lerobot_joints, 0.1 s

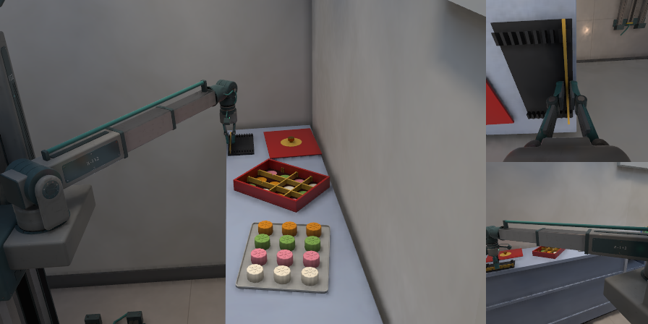R joints -51 91 220 220 0 -91 -38, 622 696 31, 0 0 -100, -100 2 0, 10. Torso joints 600. Base. Camera 671 -1398 938, 0 90 -44, 100 -3 -6
{"j1.pos": -50.6, "j2.pos": 91.2, "j3.pos": 220.5, "j4.pos": 220.5, "j5.pos": -0.1, "j6.pos": -91.2, "j7.pos": -38.1, "grip.pos": 10, "t1.pos": 600.0, "forward.pos": 0.0, "left.pos": 0.0, "turn_left.pos": 0.0}

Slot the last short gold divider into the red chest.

{"j1.pos": -50.6, "j2.pos": 91.1, "j3.pos": 220.5, "j4.pos": 220.5, "j5.pos": -0.1, "j6.pos": -91.1, "j7.pos": -38.1, "grip.pos": 0, "t1.pos": 600.0, "forward.pos": 0.0, "left.pos": -0.2, "turn_left.pos": 0.0}
